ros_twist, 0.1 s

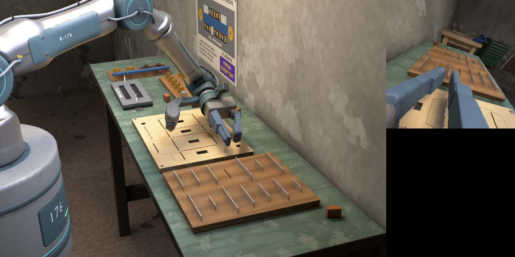R 519 325 47, 39 -87 -29, -91 -41 4, 13. Base. Camera 586 -912 651, -12 90 -42, 99 11 -3

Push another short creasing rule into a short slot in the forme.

twist: {linear: {x: 0.183, y: -0.192, z: 0.000}, angular: {x: 0.00, y: 0.00, z: 0.00}}
gripper: {position: 0.013}
cmd_vel: {linear: {x: 0.000, y: 0.000}, angular: {z: 0.00}}
